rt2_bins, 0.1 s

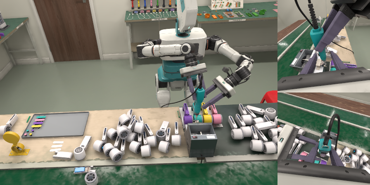R 660 -6 1022, 59 18 -79, 25 -97 -4, 45. L 647 14 970, 21 -81 -55, -97 -25 0, 60. Base. Camera 1540 -282 1752, -79 -3 -61, 0 100 -6

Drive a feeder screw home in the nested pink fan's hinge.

0 128 128 128 128 128 128 186 128 128 128 128 128 128 136 128 128 128
